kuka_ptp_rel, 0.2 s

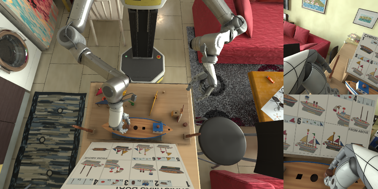R joints 68 32 -65 77 39 -63 92, 839 -65 1015, 13 34 -93, 94 -33 1, 7, tips 16 34 133, 17 66 135, 7 49 68, -11 46 60. L joints 33 55 -30 124 24 -71 116, 693 249 1124, 49 -59 -64, -77 -64 0, 29, tips 14 -20 134, 16 -83 136, 6 -47 80, -11 -43 71. Torso joints 782. Base. Camera 931 9 1767, -33 0 -94, -2 100 0

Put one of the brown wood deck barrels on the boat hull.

R: PTP_REL {A1 -0.24, A2 -0.30, A3 -0.03, A4 -0.74, A5 0.21, A6 0.42, A7 -0.39}
R: GRIP(0.0)
L: GRIP(28.5)
